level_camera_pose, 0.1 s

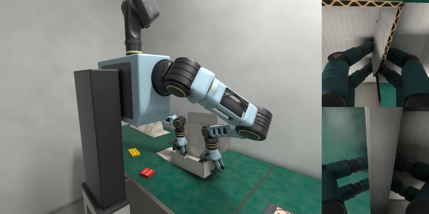R 261 498 765, 7 99 -8, -64 11 76, 13, tips 19 -7 108, 19 23 108, -19 22 107, -19 -8 108. L 114 494 945, 2 100 1, -64 0 77, 0, tips 17 5 130, 19 -8 130, -19 -6 130, -19 7 130. Base. Camera 1337, 0 19 98, 100 2 0
R565624441507599492436511576013t500500500i500500500m500500500r500500500 L529624486502600501436500577000t500500500i500500500m500500500r500500500 B500500500

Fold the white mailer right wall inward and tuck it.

R565622443506600493436509576045t500476506i500518518m500518518r500472507 L528625487502600502436500577000t501477486i500534476m500533475r500467475
